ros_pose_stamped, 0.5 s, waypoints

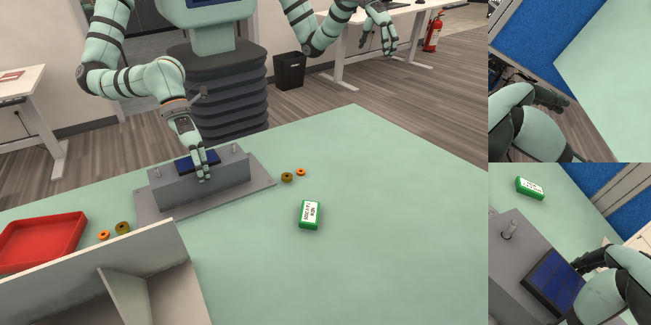R 503 -228 924, -1 0 -100, 100 0 -1, 81, tips 12 -10 103, 18 89 104, 3 90 105. L 414 329 1054, 0 0 -100, -100 0 0, 81, tips 13 10 103, 18 -89 104, 3 -90 105. Base. Camera 1010 -301 1293, -75 27 -60, 40 91 -9
right_pose: {position: {x: 0.5027, y: -0.2284, z: 0.9242}, orientation: {x: -0.707, y: -0.707, z: 0.002, w: 0.002}}
right_gripper: {position: 0.0806}
right_thumb: {thumb_x: 0.0123, thumb_y: -0.0103, thumb_z: 0.1033}
right_index: {index_x: 0.0177, index_y: 0.0893, index_z: 0.1041}
right_middle: {middle_x: 0.0034, middle_y: 0.0898, middle_z: 0.1055}
left_pose: {position: {x: 0.4137, y: 0.3287, z: 1.0542}, orientation: {x: 0.707, y: -0.707, z: -0.001, w: 0.001}}
left_gripper: {position: 0.0806}
left_thumb: {thumb_x: 0.0127, thumb_y: 0.0103, thumb_z: 0.1033}
left_index: {index_x: 0.0178, index_y: -0.0890, index_z: 0.1043}
left_middle: {middle_x: 0.0034, middle_y: -0.0895, middle_z: 0.1052}
base: {forward: 0.0000, left: 0.0000, turn_left: 0.000}

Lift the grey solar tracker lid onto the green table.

right_pose: {position: {x: 0.5026, y: -0.2287, z: 0.9244}, orientation: {x: -0.705, y: -0.709, z: -0.002, w: 0.000}}
right_gripper: {position: 0.0563}
right_thumb: {thumb_x: 0.0135, thumb_y: 0.0132, thumb_z: 0.1057}
right_index: {index_x: 0.0177, index_y: 0.0708, index_z: 0.1064}
right_middle: {middle_x: 0.0034, middle_y: 0.0764, middle_z: 0.1054}
left_pose: {position: {x: 0.4137, y: 0.3289, z: 1.0541}, orientation: {x: 0.707, y: -0.707, z: 0.000, w: 0.001}}
base: {forward: -0.0001, left: 0.0003, turn_left: 0.000}
